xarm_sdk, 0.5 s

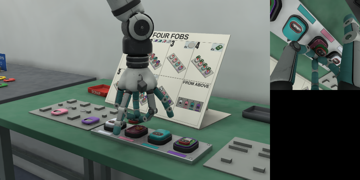R 380 -411 847, 0 0 -100, 46 89 0, 14, tips 0 -15 133, 100 -32 139, 9 12 133, -9 12 133, -97 -31 141. Base. Camera -388 -700 1138, 90 35 -24, 36 -93 -1
arm.set_servo_cartesian([379.9, -411.0, 846.7, -180.0, 0.0, 152.8])
arm.set_gripper_position(74)
arm.move_thumb(0.0, -14.6, 132.7)
arm.move_index(100.2, -32.4, 139.4)
arm.move_middle(8.7, 12.5, 133.0)
arm.move_ring(-8.7, 12.0, 132.6)
arm.move_little(-96.6, -31.3, 140.8)
base.move(0.0, 0.0, 0.0)

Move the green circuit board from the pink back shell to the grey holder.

arm.set_servo_cartesian([403.8, -324.7, 856.0, -179.9, -0.1, 156.6])
arm.set_gripper_position(0)
arm.move_thumb(0.0, -11.0, 129.9)
arm.move_index(96.2, -31.4, 141.9)
arm.move_middle(6.7, 8.8, 130.1)
arm.move_ring(-7.5, 9.9, 130.2)
arm.move_little(-93.6, -30.7, 142.5)
base.move(-0.2, 0.0, 0.0)
